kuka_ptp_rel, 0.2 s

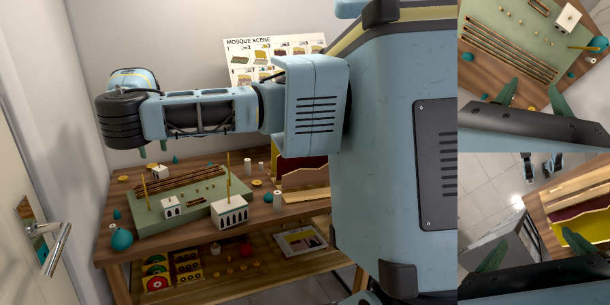R joints 118 37 -70 129 -73 105 -85, 341 -132 279, 0 0 -100, 0 100 0, 110. L joints 113 102 -88 100 -89 93 -141, 322 623 172, -1 0 -100, -66 75 1, 62. Torso joints 433. Base. Camera -487 414 513, 91 -3 -41, -6 -100 -5

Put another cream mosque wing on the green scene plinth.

R: PTP_REL {A1 0.02, A2 0.03, A3 0.03, A4 0.09, A5 0.04, A6 -0.01, A7 0.07}
L: PTP_REL {A1 -1.44, A2 -4.52, A3 -0.53, A4 -6.24, A5 -0.06, A6 -2.10, A7 0.58}
